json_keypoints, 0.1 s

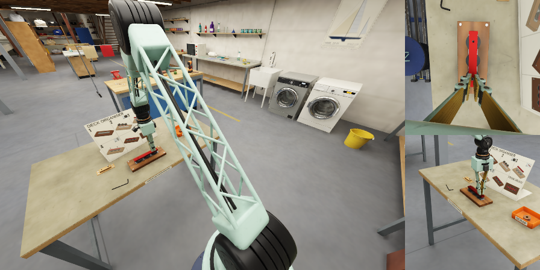R 840 -66 76, 0 0 -100, 99 -12 0, 8. Base. Camera 44 152 769, 59 -53 -61, -67 -74 0
{"arm": {"points": [839.9, -66.1, 196.4, 826.2, -64.2, 76.5, 853.7, -67.4, 76.4]}, "base": [0.0, 0.0, 0.000]}

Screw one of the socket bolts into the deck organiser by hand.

{"arm": {"points": [839.8, -66.1, 196.4, 831.0, -61.3, 76.5, 848.9, -70.3, 76.4]}, "base": [0.0, 0.1, 0.000]}
